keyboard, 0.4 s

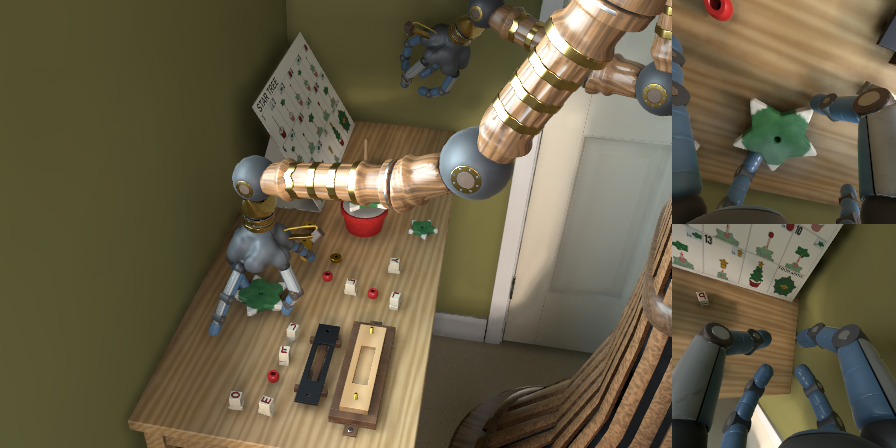R 195 812 1668, -45 78 43, 69 -1 73, 51, tips 0 -35 179, 35 0 179, 0 35 179, -35 0 179. L -145 1014 1100, 0 100 0, 78 0 -63, 93, tips 0 57 178, 139 0 163, 0 -56 179, -138 0 164. Base. Camera 1034, 0 60 80, 100 0 0

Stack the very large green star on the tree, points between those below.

L> r2 x16 thumb 0 -1 0 index -6 0 4 middle 0 1 0 ring 3 0 2
